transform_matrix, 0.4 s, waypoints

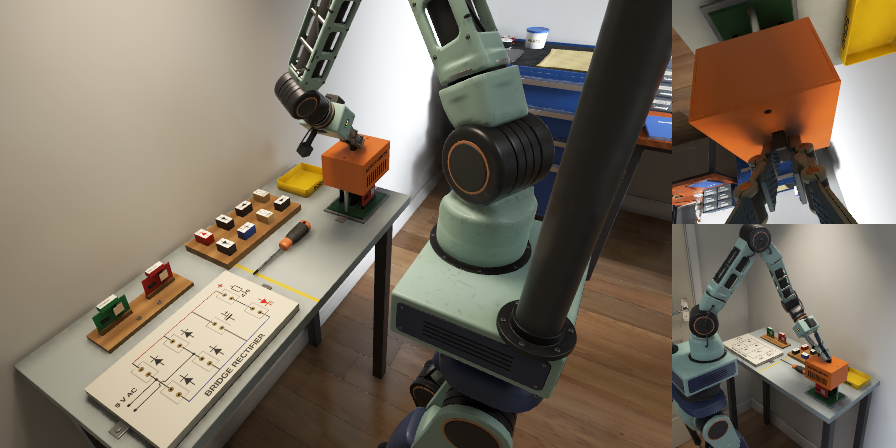R 421 -288 197, 2 -76 -65, 100 1 1, 14. Base. Camera -75 551 655, 45 -67 -59, -85 -53 -4
matrix: 0.001 1.000 0.019 0.421 0.648 0.013 -0.762 -0.288 -0.762 0.013 -0.647 0.197; gripper: 0.014
base: 0.000 0.000 0.000

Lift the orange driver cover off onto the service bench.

matrix: -0.001 1.000 0.016 0.387 0.644 0.013 -0.765 -0.132 -0.765 0.010 -0.644 0.196; gripper: 0.000
